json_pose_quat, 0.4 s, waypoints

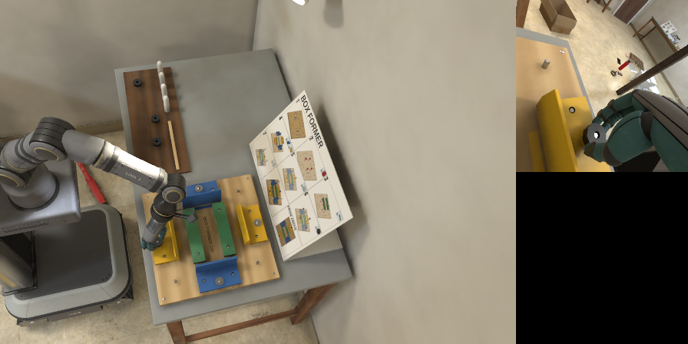R 396 -259 49, 7 3 -100, -84 -53 -7, 21, tips 11 22 104, 20 56 105, 5 55 105. Base. Camera 438 -763 1375, 20 44 -88, 96 -25 9
{"arm": {"position": [0.396, -0.259, 0.049], "rotation": [0.029, -0.874, 0.484, -0.023], "gripper": 0.021, "thumb": [0.011, 0.022, 0.104], "index": [0.020, 0.056, 0.105], "middle": [0.005, 0.055, 0.105]}, "base": [0.000, 0.000, 0.000]}

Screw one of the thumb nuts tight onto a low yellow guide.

{"arm": {"position": [0.397, -0.259, 0.050], "rotation": [0.028, -0.555, 0.831, -0.040], "gripper": 0.006, "thumb": [0.016, 0.050, 0.093], "index": [0.018, 0.042, 0.100], "middle": [0.005, 0.042, 0.099]}}
